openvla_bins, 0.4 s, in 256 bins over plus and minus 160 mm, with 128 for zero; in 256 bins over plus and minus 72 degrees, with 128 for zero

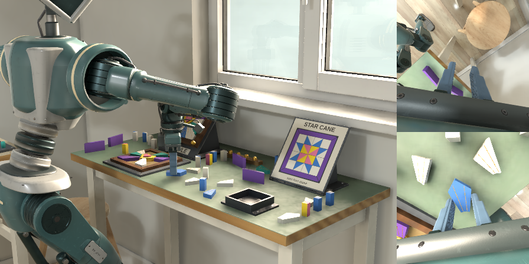R -77 115 1751, 2 97 24, 7 24 -97, 31. L -488 -104 2137, 2 97 24, 18 -24 95, 28. Base. Camera 572, -2 -97 -25

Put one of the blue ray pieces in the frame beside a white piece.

115 89 152 128 103 121 65 128 128 128 128 128 128 64 128 128 128
